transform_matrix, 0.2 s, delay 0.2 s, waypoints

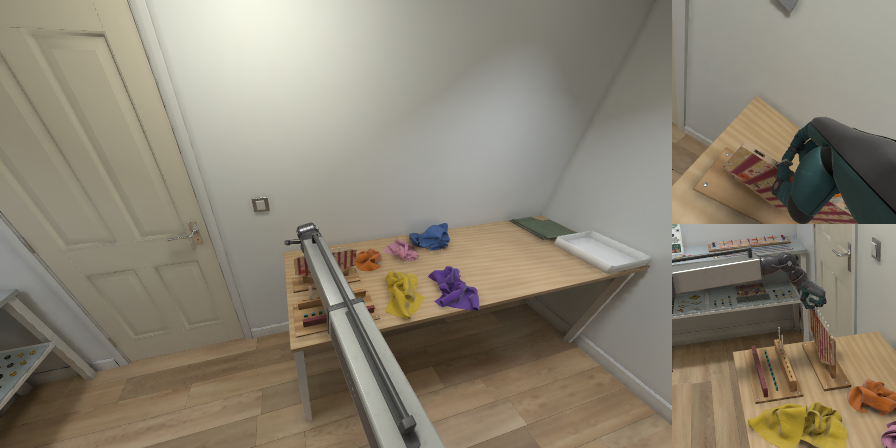R 911 91 991, -6 0 -100, 99 -9 -6, 0, tips 18 39 104, 20 54 102, 7 33 70, -8 29 64, -17 31 56. Base. Camera 42 150 1694, 83 -20 -51, -23 -97 0
matrix: 0.094 0.994 -0.061 0.911 0.996 -0.094 0.000 0.091 -0.005 -0.060 -0.998 0.991; gripper: 0.000; thumb: 0.018 0.039 0.104; index: 0.020 0.054 0.102; middle: 0.007 0.033 0.070; ring: -0.008 0.029 0.064; little: -0.017 0.031 0.056
base: 0.000 0.000 0.000

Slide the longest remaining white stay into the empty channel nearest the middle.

matrix: 0.094 0.994 -0.059 0.910 0.996 -0.094 0.005 0.091 0.000 -0.060 -0.998 0.991; gripper: 0.004; thumb: 0.018 0.029 0.103; index: 0.018 0.065 0.105; middle: 0.007 0.034 0.076; ring: -0.008 0.030 0.072; little: -0.017 0.031 0.064
base: 0.000 0.000 -0.001
